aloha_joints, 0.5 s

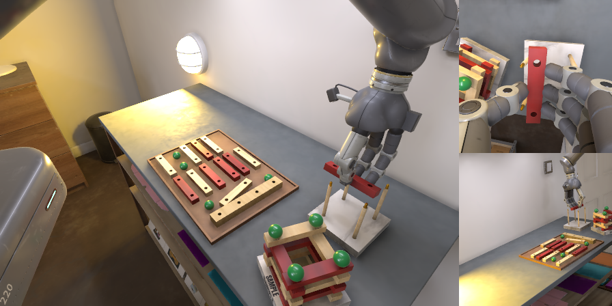R joints -20 55 -8 70 -17 78 -35, 675 158 162, -17 -8 -98, 89 42 -18, 17, tips 0 -21 175, 30 19 178, 0 19 178, -30 19 178. Torso joints 848. Base. Camera 366 -195 531, 12 79 -60, 98 -20 -6
[-0.341, 0.960, -0.132, 1.218, -0.303, 1.360, -0.615, 0.11, 0.000, -0.021, 0.175, 0.030, 0.019, 0.178, 0.000, 0.019, 0.178, -0.030, 0.019, 0.178, 0.848, 0.000, 0.000, 0.000]

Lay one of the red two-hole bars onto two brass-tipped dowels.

[-0.326, 0.916, -0.134, 1.311, -0.293, 1.292, -0.616, 0.01, 0.000, -0.010, 0.171, 0.030, 0.015, 0.176, 0.000, 0.013, 0.176, -0.030, 0.013, 0.176, 0.848, 0.000, 0.000, 0.000]
